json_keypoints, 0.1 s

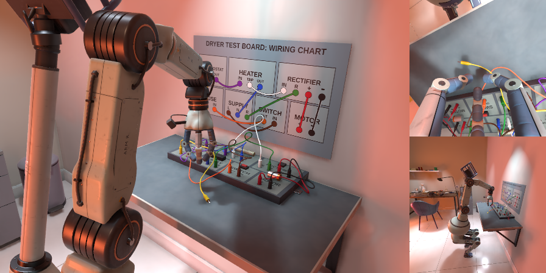R 356 68 114, -10 -13 -99, 76 63 -16, 22, tips 0 -19 146, 16 10 146, -17 9 146. Base. Camera -260 -480 505, 71 61 -36, 65 -76 1
{"arm": {"points": [368.4, 82.7, 232.6, 340.1, 54.4, 117.5, 371.8, 80.9, 110.8], "thumb": [0.0, -18.8, 146.5], "index": [16.3, 9.5, 146.3], "middle": [-16.6, 9.4, 146.4]}, "base": [0.0, 0.0, 0.000]}

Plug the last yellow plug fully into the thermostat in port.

{"arm": {"points": [349.6, 52.4, 208.0, 327.0, 15.4, 94.2, 348.1, 50.2, 86.3], "thumb": [0.0, -18.6, 146.4], "index": [16.1, 9.5, 146.2], "middle": [-16.5, 9.3, 146.4]}}
